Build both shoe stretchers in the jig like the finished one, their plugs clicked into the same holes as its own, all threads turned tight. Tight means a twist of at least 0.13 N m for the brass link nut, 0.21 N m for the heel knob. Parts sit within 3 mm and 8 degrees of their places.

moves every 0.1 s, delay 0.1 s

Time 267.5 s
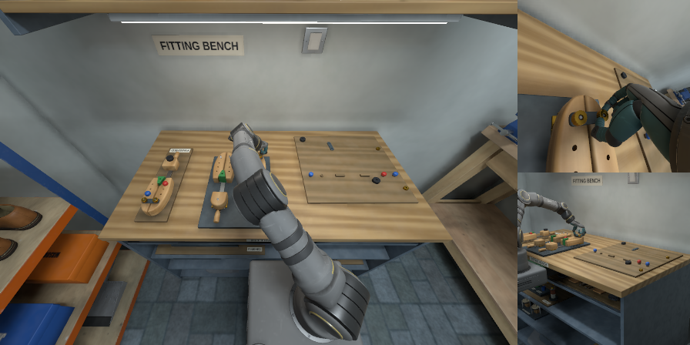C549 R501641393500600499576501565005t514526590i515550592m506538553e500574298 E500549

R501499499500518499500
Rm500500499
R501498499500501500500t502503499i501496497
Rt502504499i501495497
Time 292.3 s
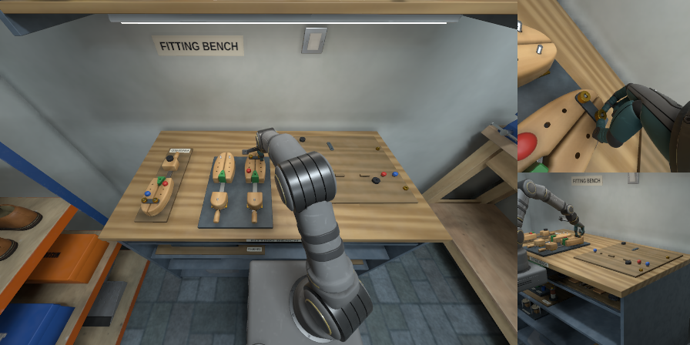C549 R501641393500600500492500600006t512525591i515550592m506538553e519561297 E500549

R500497500500457500500t500498499i500502499
R500497501501454501500t500497499i500502499
R500497501501453501500t500497500i500503500
R500498501500455501500t501499500i499503500m500499503
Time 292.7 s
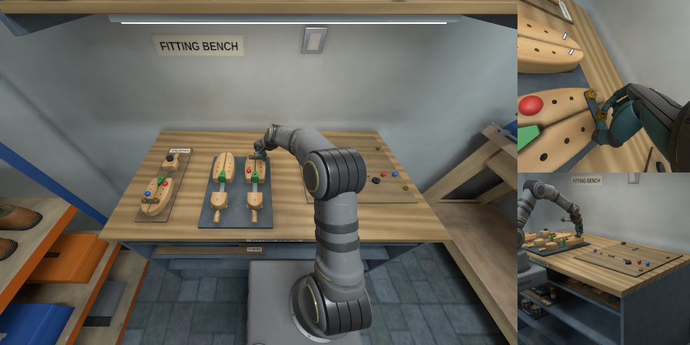C549 R500641393501600499448501585010t512522590i515553591m506538553e534562303 E500549

R501501500500463501500t502501500m500500505
R501503500500473501500t502501500m500500505
R501503500500485501500i500501500m500500505
Rm500500504
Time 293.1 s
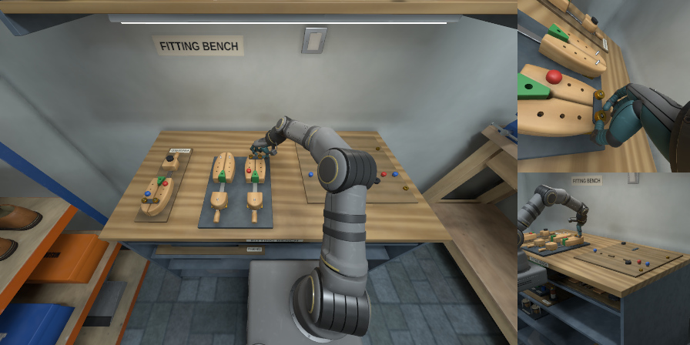C549 R500641393500600500414500551012t513522590i514556591m506537557e543570310 E500549

Rm500500503
Rm500500502
hold
Rt501503500i500498500
Rt501505500i500495500
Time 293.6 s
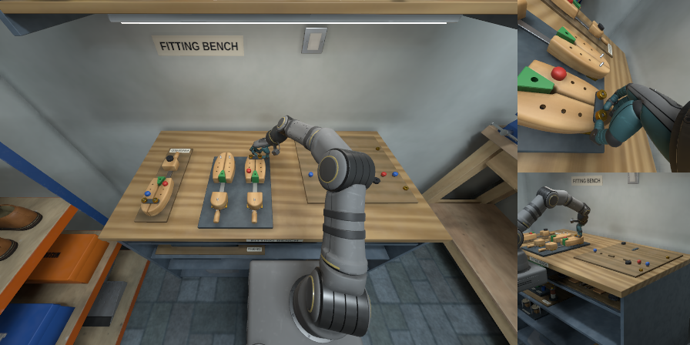C549 R500641393500600500411500546012t514522590i514557591m505537562e544571311 E500549

R500499499
R500499499500501500500t500498500i500495500
R499499500500502500500t500498500i500499500
Rt501506497i501494497m500500499
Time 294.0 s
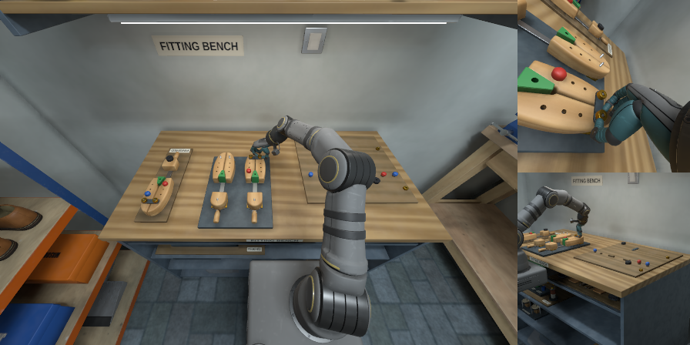C549 R500641393500600500412500547008t514523591i515552592m506537562e544571311 E500549

R500500500500503500500t502515493i503487492m500500497
R501500500500508500500t503520490i504483489
R500500499500513500500t502516492i502486491m500500497
R500499499500516500500t502517491i501484490m500500497
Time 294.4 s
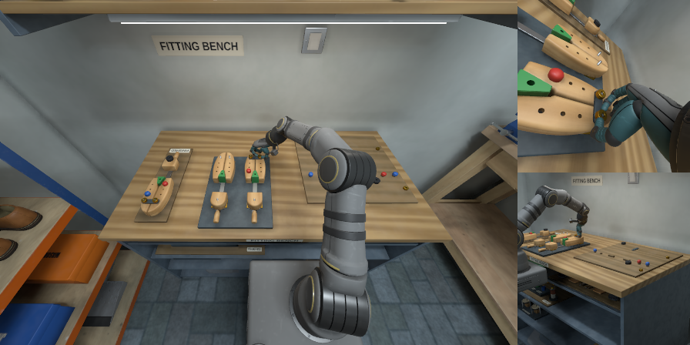C549 R500641393500600500415500553006t514525590i517551591m506537559e543570311 E500549

R501500500500517500500t503518490i503484489
R501500500500517500500m500500497
R501500500500517500500
R500499500500517500500
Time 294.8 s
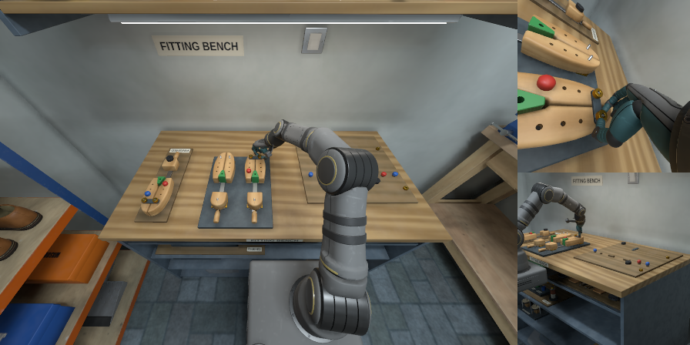C549 R500641393500600500428500570005t512526590i515551591m506537556e541566307 E500549

R500499500500518500500m500500498
R500500500500518500500
R500500500500518500500
R501500500499517500500
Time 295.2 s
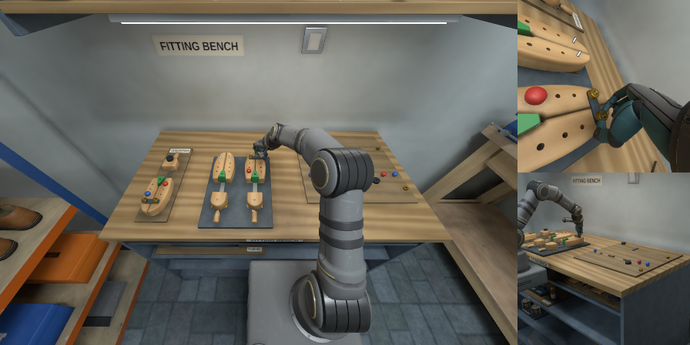C549 R500641393500600500445500584005t511526590i515551591m506537554e536563304 E500549

R501500500499516500500
R501500500500513500500t507518490m500501499
R501500500500510499500
R501500500500507499500
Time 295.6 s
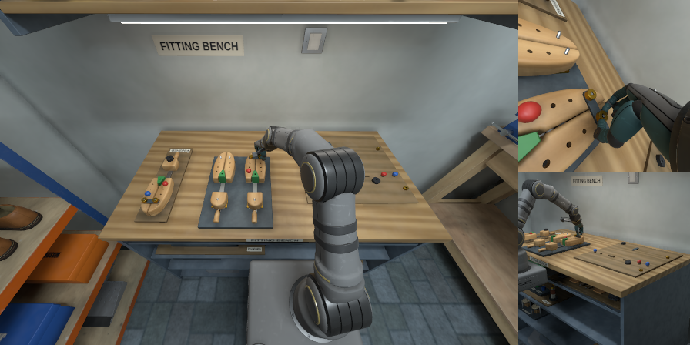C549 R500641393500600500462500592005t511526590i515551591m506538553e531561301 E500549

R501500500500506500500
R501500500500506500500
R501500500500506500500
hold
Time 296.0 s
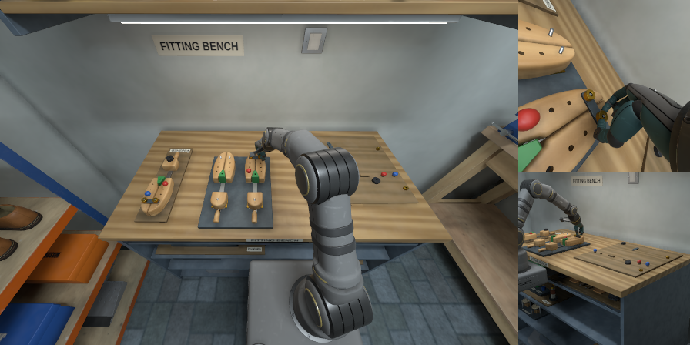C549 R500641393500600500469500595006t511526590i515551591m506538553e528561300 E500549

Rt508518489i503484490
R501500500500501500500
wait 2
R500500500500507500500
R500500500499514500500
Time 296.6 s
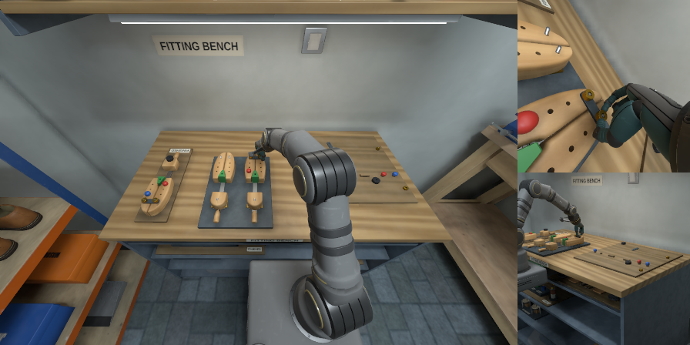C549 R501641393500600500471500596006t512526590i516551591m506538553e527561300 E500549

R500500500499518500500
R500500500500517500500
R500500500500512500500
hold
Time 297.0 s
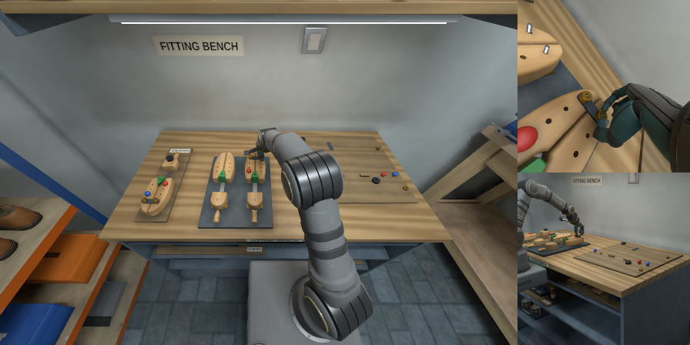C549 R501641393500600500489500599006t512526590i517551591m506538553e520561298 E500549

hold
Rt509518488i502484490
hold
R500500500500501500500
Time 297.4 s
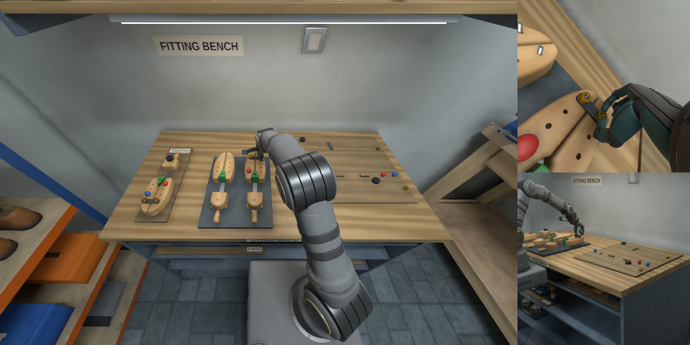C549 R501641393500600500493500600006t511526590i516551591m506538553e519561297 E500549

R500500500500504500500
R500500500500506500500
R500500500500508500500
R500499500500508500500
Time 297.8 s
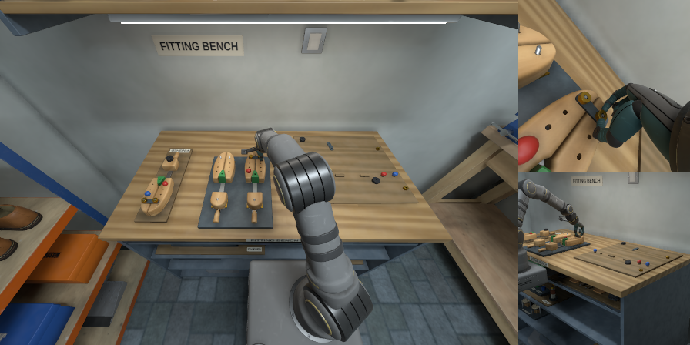C549 R501641393500600500496500600006t512526590i516551591m506538553e517562297 E500549

hold
hold
hold
hold
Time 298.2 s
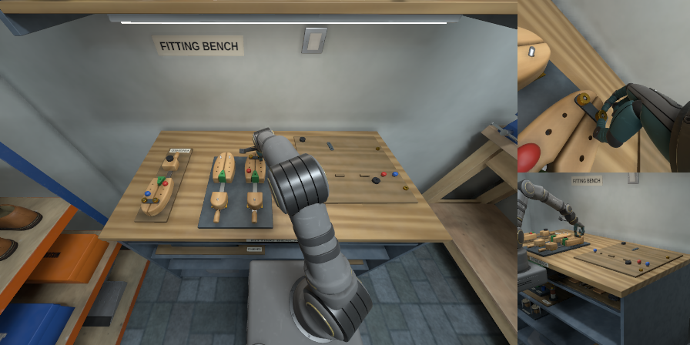C549 R501641393500600500502500600006t512526591i516551591m506538553e515562296 E500549

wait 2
R500500500t506510495i501492496
R500500500500500500500t499500500i500499500
Rt500499500i500501500
R500500500500499500500t500498500i500502500
R501500500500499500500t501497500i500503500
